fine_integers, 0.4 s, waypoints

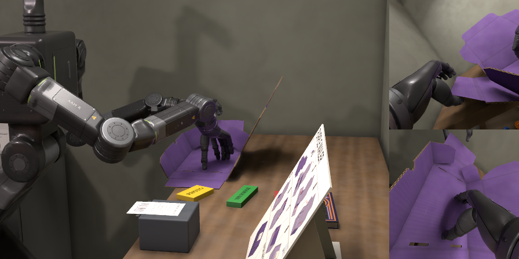R 506 104 866, 2 2 -100, 31 95 2, 96, tips 16 -9 123, 21 106 124, 3 107 126, -13 107 121, -28 104 102. L 470 389 938, 76 -13 -64, -63 10 -77, 62, tips 15 -7 124, 21 -84 126, 4 -84 125, -12 -85 122, -28 -87 109. Base. Camera 729 -1749 1398, -14 96 -22, 99 14 -2
50581,10368,86565,4868,30883,340,9600,1579,-908,12305,2129,10584,12418,349,10677,12553,-1270,10709,12130,-2810,10401,10244,46982,38881,93772,-15787,18572,-8709,6190,1519,-734,12429,2108,-8404,12556,436,-8444,12534,-1240,-8512,12173,-2759,-8665,10883,0,0,0

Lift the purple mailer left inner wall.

50374,10077,85729,4900,31044,-93,9600,1648,-832,12311,2101,10621,12399,567,10169,12653,-1231,10776,12097,-2851,10462,10189,47840,32943,98772,-15654,19462,-8478,5987,1533,-965,12460,2104,-8424,12556,438,-8462,12537,-1244,-8497,12172,-2798,-8722,10956,7,44,0
